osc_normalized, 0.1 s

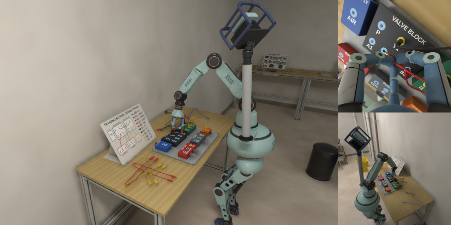R 415 250 920, -2 34 -94, 7 -94 -34, 7, tips 0 -9 129, 11 5 132, -12 5 132. Base. Camera -302 1486 1661, 49 -78 -39, -85 -53 0

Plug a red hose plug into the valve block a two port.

[0.001, 0.001, 0.026, 0.000, 0.000, 0.000, 1.00, 0.000, 0.000, 0.000, 0.000, 0.000, 0.000, 0.000, 0.000, 0.000, 0.000, 0.000, 0.000]
